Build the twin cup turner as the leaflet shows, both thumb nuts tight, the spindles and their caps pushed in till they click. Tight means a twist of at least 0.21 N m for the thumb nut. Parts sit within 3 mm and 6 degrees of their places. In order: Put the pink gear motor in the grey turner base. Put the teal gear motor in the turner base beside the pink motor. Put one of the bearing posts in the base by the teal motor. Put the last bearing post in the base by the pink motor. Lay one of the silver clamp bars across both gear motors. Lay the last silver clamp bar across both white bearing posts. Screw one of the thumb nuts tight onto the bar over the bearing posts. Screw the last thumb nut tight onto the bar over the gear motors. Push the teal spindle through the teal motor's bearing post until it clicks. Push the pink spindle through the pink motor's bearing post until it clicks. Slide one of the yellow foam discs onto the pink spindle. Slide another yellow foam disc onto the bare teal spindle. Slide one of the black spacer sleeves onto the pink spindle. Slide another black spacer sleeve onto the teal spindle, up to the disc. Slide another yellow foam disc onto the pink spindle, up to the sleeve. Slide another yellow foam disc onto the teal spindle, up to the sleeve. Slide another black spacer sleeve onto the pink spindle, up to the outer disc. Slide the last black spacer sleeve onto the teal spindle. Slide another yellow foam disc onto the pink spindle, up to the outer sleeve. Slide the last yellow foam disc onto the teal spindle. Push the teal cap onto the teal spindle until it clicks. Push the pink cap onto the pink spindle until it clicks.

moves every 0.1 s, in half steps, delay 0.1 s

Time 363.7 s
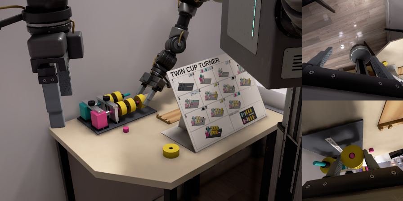C525 R484653580444571457561500420056e547548629 L461559378500600500490500599110e520481358

hold
hold
R500500500
hold
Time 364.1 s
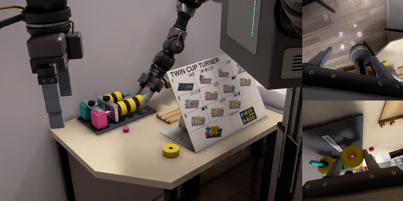C525 R483653579444571457561500420056e546549629 L461559378500600500490500599110e520481358

R500500500500500500511
hold
hold
hold
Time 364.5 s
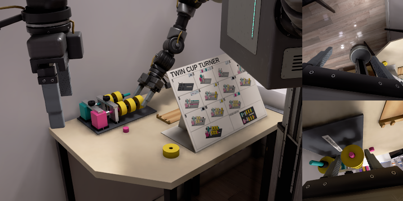C525 R483653579444571457561500420067e546549629 L461559378500600500490500599110e520481358

hold
hold
R504480501500500500512
R504462498502502497500
R492446481511506486500
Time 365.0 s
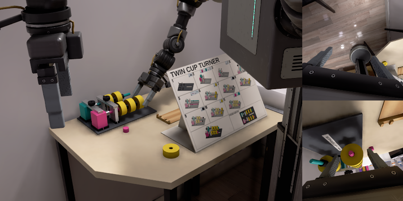C525 R483649580444571458560499420079e548546630 L461559378500600500490500599110e520481358

R476442456518510474500
R467450431523514464500
R470462415525514461500
R477474403526514457500
